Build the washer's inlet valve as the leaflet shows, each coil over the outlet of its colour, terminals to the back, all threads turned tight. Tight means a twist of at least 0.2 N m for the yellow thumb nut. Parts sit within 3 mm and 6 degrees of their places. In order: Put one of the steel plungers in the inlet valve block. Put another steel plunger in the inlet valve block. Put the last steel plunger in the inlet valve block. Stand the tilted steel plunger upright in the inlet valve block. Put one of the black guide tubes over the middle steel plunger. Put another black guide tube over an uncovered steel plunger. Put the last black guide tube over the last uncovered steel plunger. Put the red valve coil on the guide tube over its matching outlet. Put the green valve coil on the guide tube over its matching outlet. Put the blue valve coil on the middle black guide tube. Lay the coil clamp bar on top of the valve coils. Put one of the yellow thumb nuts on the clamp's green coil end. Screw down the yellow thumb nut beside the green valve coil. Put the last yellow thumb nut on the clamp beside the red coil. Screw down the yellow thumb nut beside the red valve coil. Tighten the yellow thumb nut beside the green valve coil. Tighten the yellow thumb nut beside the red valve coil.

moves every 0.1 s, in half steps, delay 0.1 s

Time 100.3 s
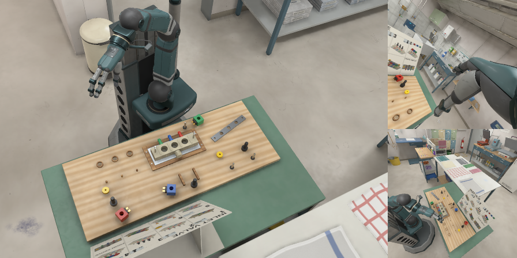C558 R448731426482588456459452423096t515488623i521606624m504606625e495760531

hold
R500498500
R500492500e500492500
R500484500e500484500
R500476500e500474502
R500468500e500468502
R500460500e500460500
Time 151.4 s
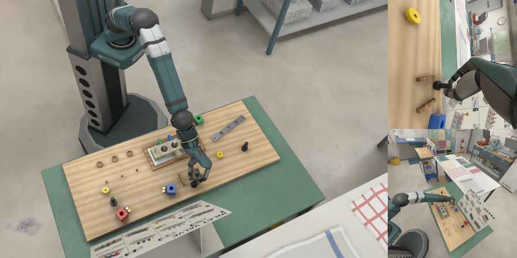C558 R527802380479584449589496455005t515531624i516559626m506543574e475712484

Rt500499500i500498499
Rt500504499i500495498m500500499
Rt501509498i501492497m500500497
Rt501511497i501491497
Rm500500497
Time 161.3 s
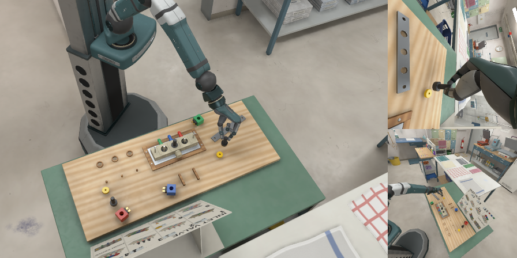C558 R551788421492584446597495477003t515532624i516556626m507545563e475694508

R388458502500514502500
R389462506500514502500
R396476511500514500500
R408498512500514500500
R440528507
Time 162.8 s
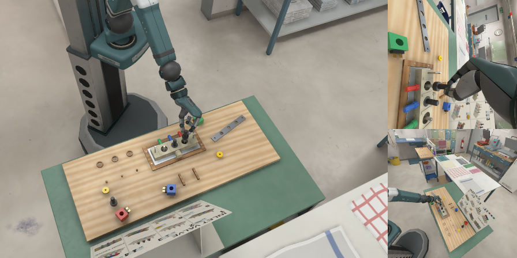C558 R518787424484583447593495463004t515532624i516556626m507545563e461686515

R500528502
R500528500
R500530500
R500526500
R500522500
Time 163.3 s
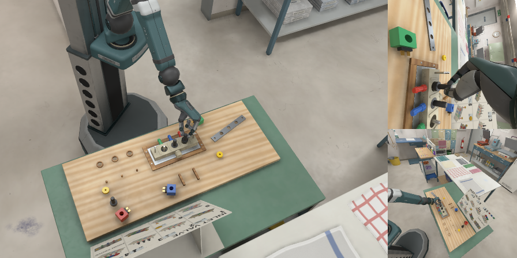C558 R518794424484582445593493463003t515532624i516556626m507545563e464688511

R500512500
hold
hold
R500502500t502505499i501495499
Rt499500500i500499500
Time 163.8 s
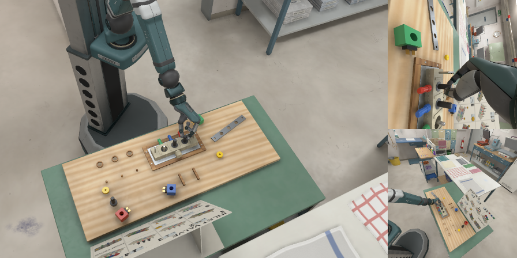C558 R518796424484582445593493463004t515532624i516556626m507545563e465689510

Rt500498500i500502500
Rt500496500i499504499
Rt501491500i499512499m500500502
Ri499512499m500497504
Rt501498500i500508500m500500505
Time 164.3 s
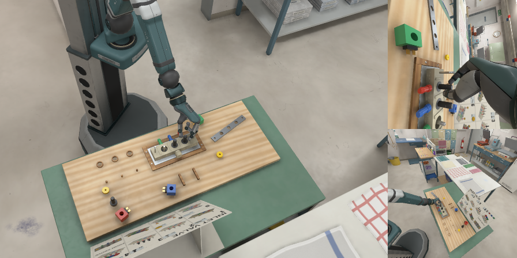C558 R518797424484582445593493463017t515524624i515566625m507544565e465689510

Rm500498506
R499486496t500501500m499500506
R496460491m499500506
R483450471500506500500
R466464438502512500500
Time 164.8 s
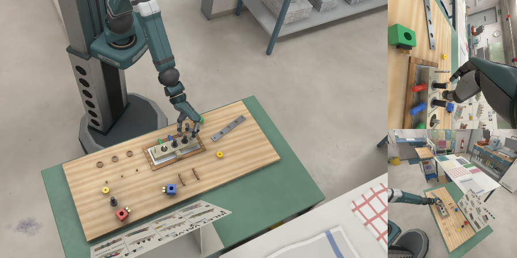C558 R516790421483582445592493462017t515524624i516569625m506543573e462687512

R450486413502518502500
R440498403502520502500
R432502404500520500500
R426502406500520500500
R422504407500520500500
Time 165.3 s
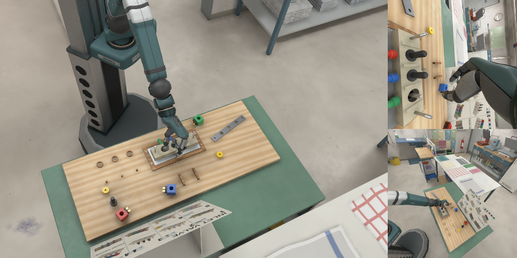C558 R501789398474583451585494447017t515524624i516569625m506543574e460692501

R419502411500518500500
R415502414500518500500
R412502419500518500500
R409502422500518500500
R406502427500518500500
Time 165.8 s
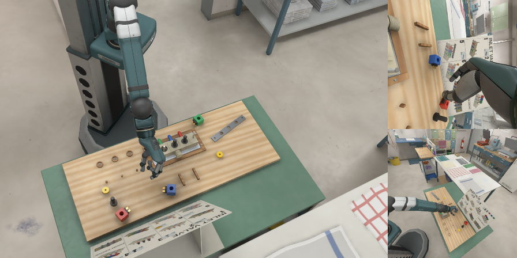C558 R479790376466584457574495433017t515524624i516569625m506543574e455700489

R404502429500518500500
R403502433500516500500
R414508445500514502500
R434518461500510500500
R460520478500506500500
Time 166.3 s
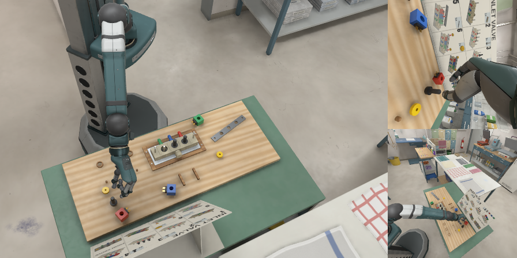C558 R457792361461584463565496424017t515524624i516569625m506543574e449708480

R482512492
R493502497
hold
hold
R502516500
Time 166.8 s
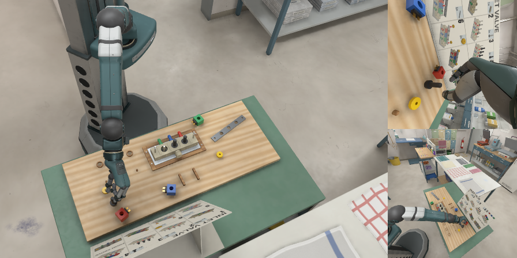C558 R455793360460584463564496423017t515524624i516569625m506543574e448710478

R502532500
R502540500
R500534500498500500500
R500522500
hold
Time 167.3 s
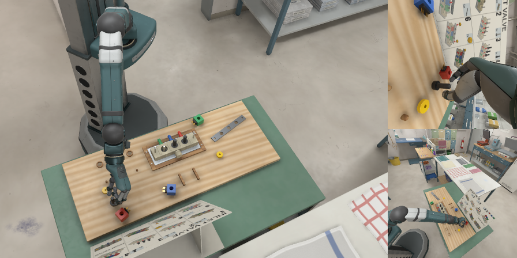C558 R455801360460584462564496423017t515524624i516569625m506543574e448713476

hold
Rt500504500i499496500
hold
Rt500504500i500495500
Rt500504500i500495500
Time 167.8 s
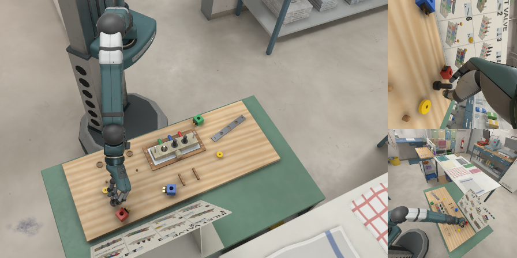C558 R455802359460584462564496423012t515528624i515566625m506543574e448713476

Ri501495500
Rt500503500i501495500
Rt500503500i501495500
Rt500504500i500495500
Rt500504500i500495500
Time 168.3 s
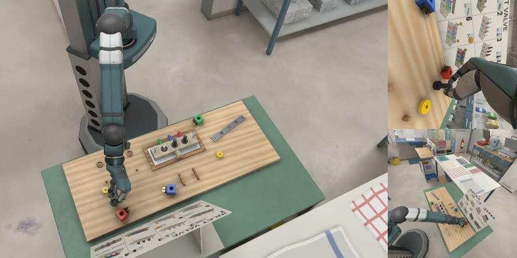C558 R455801359460584462564496423004t515532624i516559626m506544574e448713476

Rt500501500i500498499
Rt500505498i501494497m500500499
Rt501509497i502491496m500500497
Rt501510497
Rt501510497i501491497m500500497
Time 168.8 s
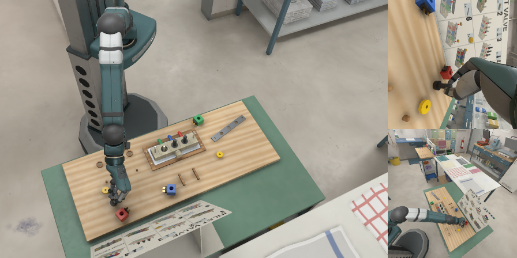C558 R455801359460584462564496423003t515533624i517557625m506544572e448713476

Rm500500497
Rm500500497
Rm500500497
R503496503
R513480513500498500500m500500497
R530464526500496500500
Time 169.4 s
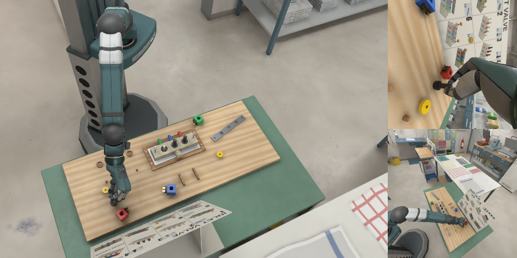C558 R455801360460584462564496423002t515533624i516557625m506544567e448712477

R551458546500492500500m500500497
R570462564500488500500
R576464575500486500500m500501498
R575466578502486500500
R571466581502486500500
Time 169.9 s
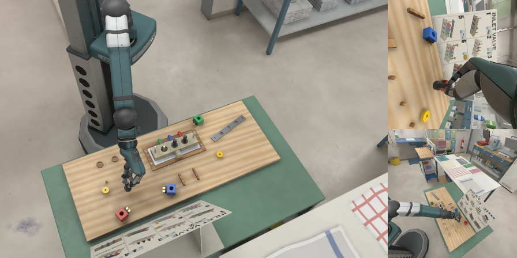C558 R471791374464583458571495430003t515533624i516557625m506545564e453699490

R570466583502486500500
R566464586502484500500
R565464588502484500500
R561464589500484500500
R557468590500484500500
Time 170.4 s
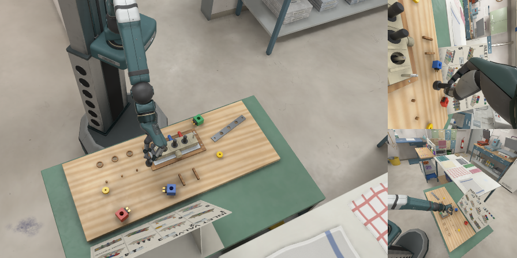C558 R488782396470584454580495440003t515533624i516557625m506545563e455688507

R550484585502486500500
R541508575502488500500
R525534548502492500500
R513546520
R505536505
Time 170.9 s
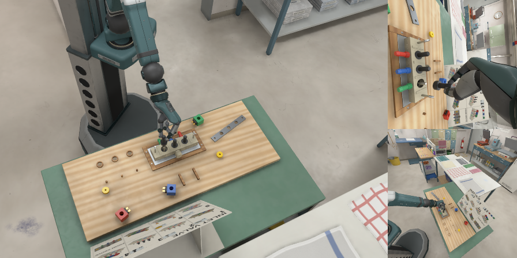C558 R497783413475583451586495448003t515533624i516557625m506545563e456685515

hold
hold
hold
R500508500496498501500
R498518502494496501500
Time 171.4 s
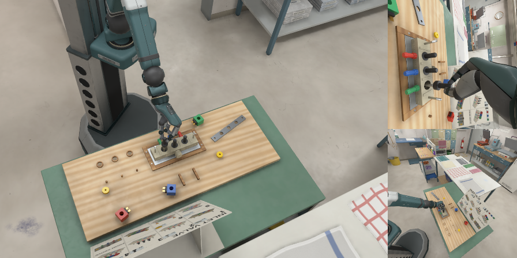C558 R498786414475584451586495449003t515533624i516557625m506545563e456685513

R498526502494496501500
R500528500
R500530500
R500530500
R500528500
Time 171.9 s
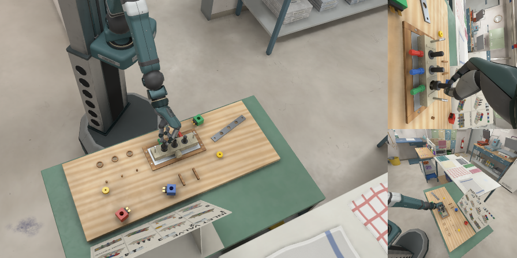C558 R497793414475582448587494450003t515533624i516557625m506545563e458688509

R500524500
hold
hold
hold
Rt500505499i501495499
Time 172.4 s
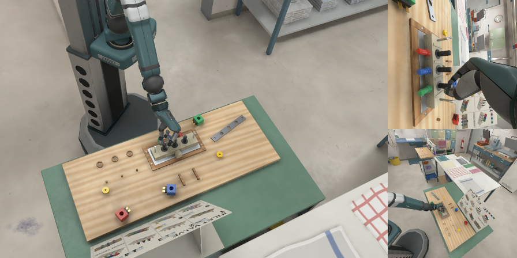C558 R497797414475582448587494450003t515533624i516557625m506545563e459689508

Rt499500500i500499500
Rt500498500i500502500
Rt500496500i499504500
Rt500493500i499509500m500500502
Ri499509500m500497504
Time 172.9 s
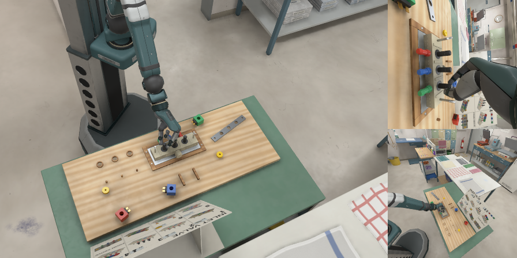C558 R498797414475582448587494450008t515530624i516560625m506545564e459689508

Rt501497500i500506500m500499504
Rm500498505
Rm500500507
hold
R500486498
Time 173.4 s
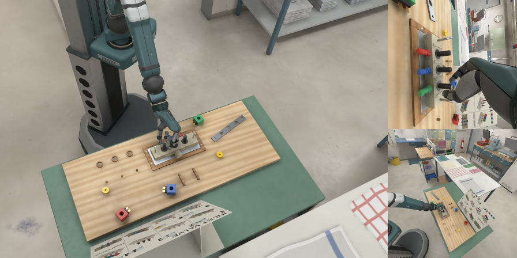C558 R498797414475582448587494450015t515526624i515568625m506543572e459689508

R499458496500500500500
R493444479498502500500t500490500i500510500
R485452452497504503500
R476476421495506503500
R468500401493508504500t500496500
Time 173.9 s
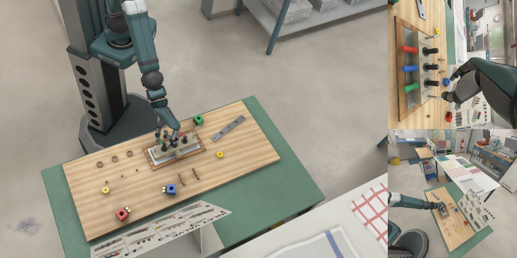C558 R496787407474581447586495449027t515518624i515577626m506543574e457688508

R460514394491508504500
R454518393491508504500
R450518394491508504500
R447518397491508504500
R443518400491508504500
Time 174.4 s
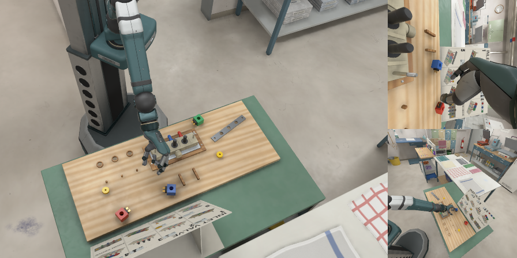C558 R485790380467576444582494443030t515515624i515578625m506543574e457699490

R439518401491508506500
R435518402489508506500
R434518406491508506500
R440522421493508504500
R454528442493506504500
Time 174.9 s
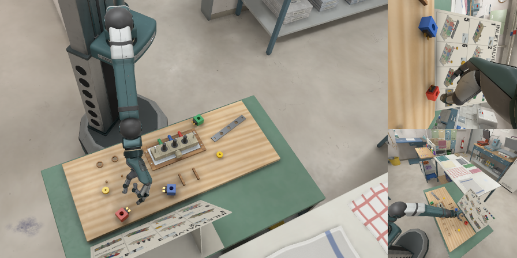C558 R468794355459570442578494437030t515515624i515578625m506543574e453714476

R472526467
R489514486
hold
hold
hold
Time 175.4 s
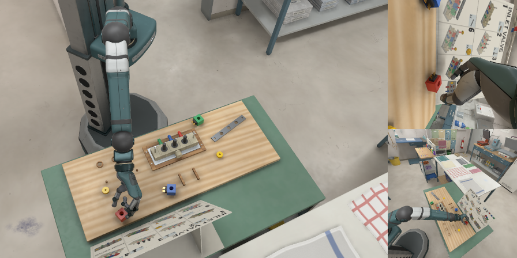C558 R463798348457568441577493436030t515515624i515578625m506543574e452719472

R500520502t500504500i500497500
R500540502m500500498
R500550502t500503500m500501500
R500542500t500504500i500495500m500500501
R500524502t500504500i500495500
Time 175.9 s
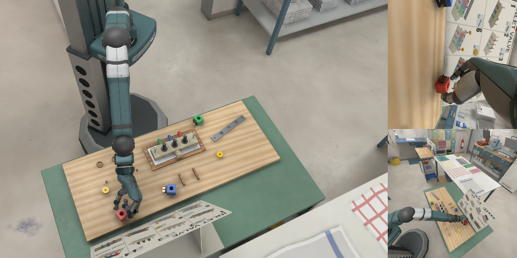C558 R463807349457568441577493436025t515519624i515575626m506544574e452723470

Ri500495500m500500501
Rt500504500i500495500
R500500500i500495500
Rt499500500i500499500
Rt500501500i500497499m500500499
Rm500500498
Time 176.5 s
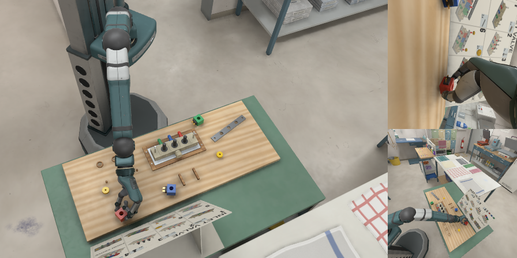C558 R464808349457568441577493436019t515522624i515570626m506543574e452723470

R500500500503502497500t501504499i500496499m500500497
R499496496518514482500i500497500m500500497
R498494492535530464500
R496492491541540454500t500503500
R496494491537546453500
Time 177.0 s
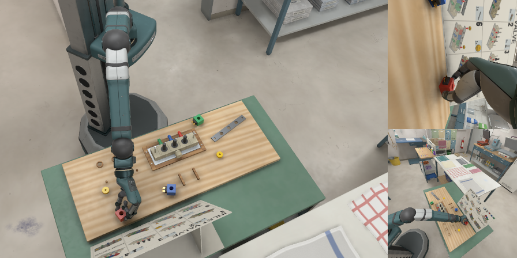C558 R463808348463583459566492425018t515523624i515569626m506544571e451727468

R494496491530550452500
R494496493524554452500
R493498495516558451500
R491498498512558450500
R492500500506558452500
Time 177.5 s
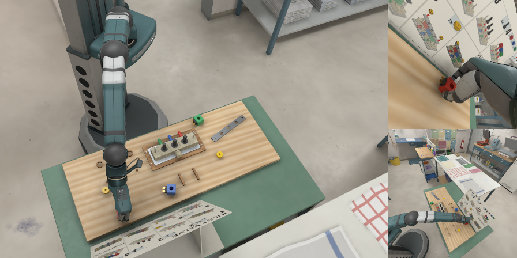C558 R463808348493599491520493402018t515523624i515569626m506543571e449733465

R492500500499558451500
R492500502493558450500
R491502506489556449500
R492504508482552449500
R492504508476548446500
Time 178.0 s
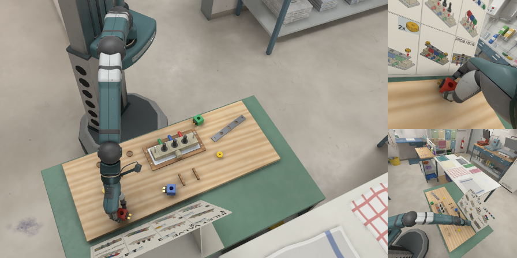C558 R463808348532593481466493406018t515523624i515569626m506543571e447726468

R493506508469544445500
R493508508468536448500t501502499i500498499
R497504507478522466500t500501500i500499500
Rt500499500i500501500
Rt500497500i500503500
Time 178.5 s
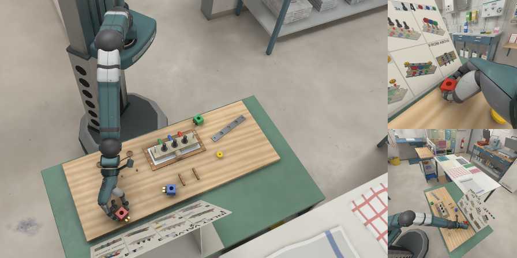C558 R462808349554568450437494423019t515522624i515569626m506543571e446724469

R500500498t500495500i500505500
Rt500488500i500513500m500500502
Rt500491500
Ri500507500m500500503
hold
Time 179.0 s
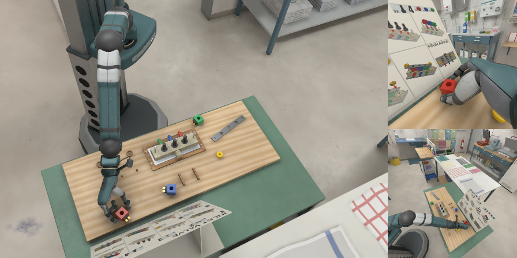C558 R462808349554568450437493423036t515512624i515582626m506543572e446724469

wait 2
R500498502
R500494500501498504500
R503488495515486523500
R506484490530470544500
R508486490533458556500
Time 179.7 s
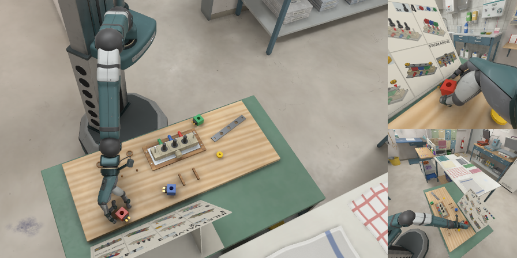C558 R462807348549577459443492418037t515511624i515583626m506543574e447724469

R507492492529450557500
R509494494521446557500
R509496496514442554500
R510498498508440554500
R510500498501438551500
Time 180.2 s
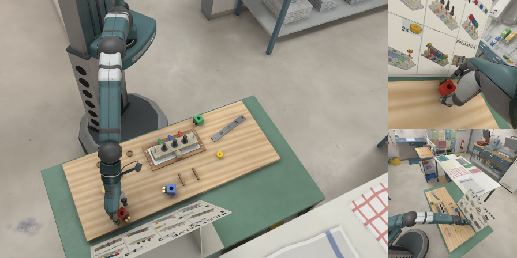C558 R463806348513599492491493401037t515511624i515583626m506543574e449732465

R510500500493438551500
R511502504487438550500
R509502504481440551500
R508504507476442550500
R506504509468448550500
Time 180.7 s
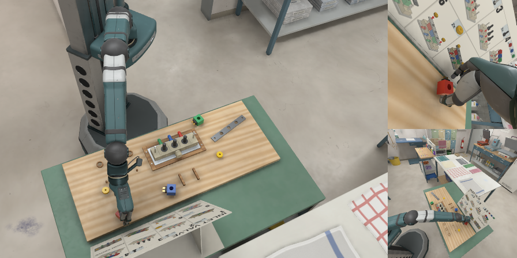C558 R464806348474594478547492412037t515511624i515583626m506543574e451729467

R506504509463454547500
R504502507476472530500
R500502502490490512500
hold
R500500500
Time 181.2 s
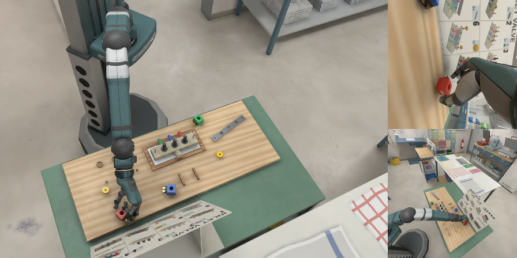C558 R464806348460578451571493430037t515511624i515583626m506543574e452724469

R500500502498498500500t500506500i500496500
R501508504479492509500
R502514508464488514500
R502512508472490512500t500503500i500497500
R501506504t500503500m500500498
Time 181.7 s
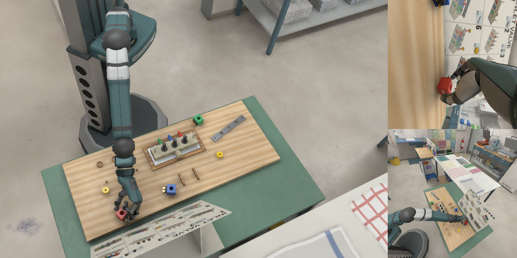C558 R464808349458566438575487436030t515517624i515579626m506543574e452723470

Rt500504500i500494499m500500501
R500502500t500504500i500493499m500500501
Rt500504500i500494500
Rt500504500i500499500
Rt500502500i500498500m500500499
